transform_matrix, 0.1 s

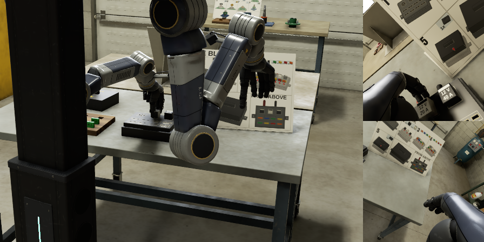R 335 -308 263, 0 0 -100, 100 0 0, 96, tips 15 -12 123, 21 106 124, 4 106 125, -13 107 122, -28 104 102. L 605 129 69, 3 1 -100, -98 -18 -3, 33, tips 15 -22 124, 24 -70 125, 7 -70 125, -10 -42 60, -21 -40 54. Base. Camera -966 -728 680, 85 41 -34, 44 -90 3
right matrix: 0.000 1.000 -0.003 0.335 1.000 0.000 0.001 -0.308 0.001 -0.003 -1.000 0.263; gripper: 0.096; thumb: 0.015 -0.012 0.123; index: 0.021 0.106 0.124; middle: 0.004 0.106 0.125; ring: -0.013 0.107 0.122; little: -0.028 0.104 0.102
left matrix: 0.183 -0.983 0.028 0.605 -0.983 -0.183 0.014 0.129 -0.008 -0.030 -1.000 0.069; gripper: 0.033; thumb: 0.015 -0.022 0.124; index: 0.024 -0.070 0.125; middle: 0.007 -0.070 0.125; ring: -0.010 -0.042 0.060; little: -0.021 -0.040 0.054
base: 0.000 0.000 0.000

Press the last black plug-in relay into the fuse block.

right matrix: 0.000 1.000 -0.003 0.334 1.000 0.000 0.002 -0.309 0.002 -0.003 -1.000 0.263
left matrix: 0.183 -0.983 0.029 0.604 -0.983 -0.182 0.014 0.129 -0.008 -0.031 -0.999 0.079; thumb: 0.015 -0.023 0.124; middle: 0.006 -0.070 0.125; ring: -0.010 -0.039 0.063; little: -0.021 -0.040 0.055
